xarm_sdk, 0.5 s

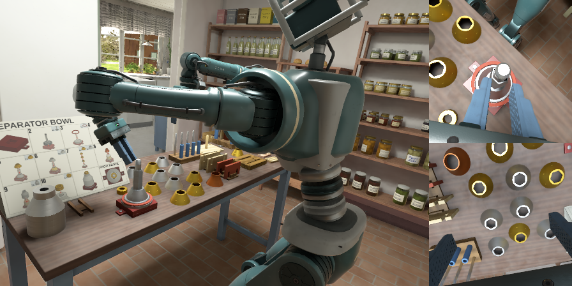R 477 11 256, 0 0 -100, 0 100 0, 110. L 433 277 163, -48 -31 -82, -54 84 0, 22. Base. Camera -257 727 470, 61 -74 -28, -75 -65 10
right.set_servo_cartesian([476.7, 11.3, 255.9, -180.0, 0.1, 179.9])
right.set_gripper_position(850)
left.set_servo_cartesian([433.3, 277.1, 162.7, 179.9, -34.6, -147.0])
left.set_gripper_position(173)
base.move(0.0, 0.0, 0.0)

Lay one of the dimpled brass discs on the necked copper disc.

right.set_servo_cartesian([476.5, 11.3, 256.0, -180.0, 0.1, 180.0])
left.set_servo_cartesian([417.5, 205.0, 197.0, 179.7, -35.1, -154.4])
left.set_gripper_position(2)
base.move(0.1, 0.0, 0.0)
